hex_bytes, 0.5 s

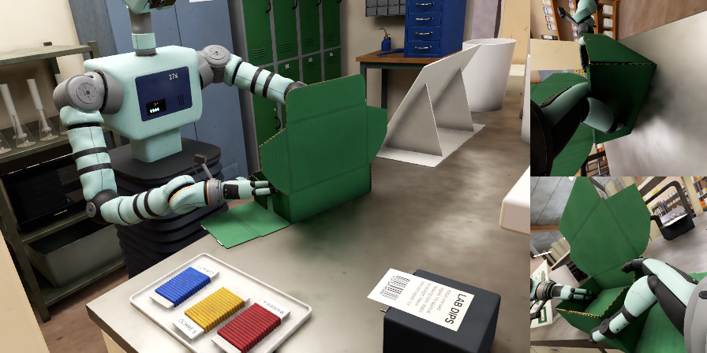R -26 390 884, 78 12 61, 62 -11 -77, 81, tips 13 -22 97, 19 97 99, 11 100 98. L 178 426 964, 35 77 -53, 82 2 57, 6, tips 9 -31 104, 17 -48 105, 4 -50 104. Base. Camera 456, -4 39 92, 100 9 0

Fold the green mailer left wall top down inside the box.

80080080080080080000080583281A7FA7D38188017D881C7D97F67D3800800800EA37C78AA8338007A38197FF7F37F9800800800
